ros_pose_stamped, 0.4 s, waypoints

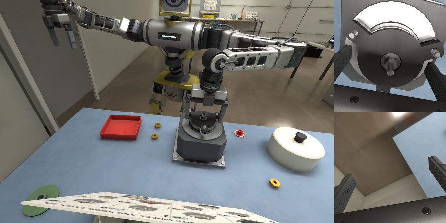R 350 -420 332, 0 0 -100, 7 100 0, 110. L 394 259 156, 0 0 -100, -25 97 0, 110. Base. Camera 870 303 498, -76 -30 -57, -38 92 2
right_pose: {position: {x: 0.3501, y: -0.4201, z: 0.3317}, orientation: {x: 0.036, y: 0.999, z: 0.001, w: 0.002}}
right_gripper: {position: 0.1100}
left_pose: {position: {x: 0.3938, y: 0.2592, z: 0.1559}, orientation: {x: -0.125, y: 0.992, z: -0.002, w: 0.001}}
left_gripper: {position: 0.1099}
base: {forward: 0.0000, left: 0.0000, turn_left: 0.000}

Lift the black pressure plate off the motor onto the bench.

left_pose: {position: {x: 0.3938, y: 0.2592, z: 0.1554}, orientation: {x: -0.125, y: 0.992, z: -0.001, w: 0.000}}
left_gripper: {position: 0.0799}
base: {forward: -0.0002, left: 0.0000, turn_left: 0.000}
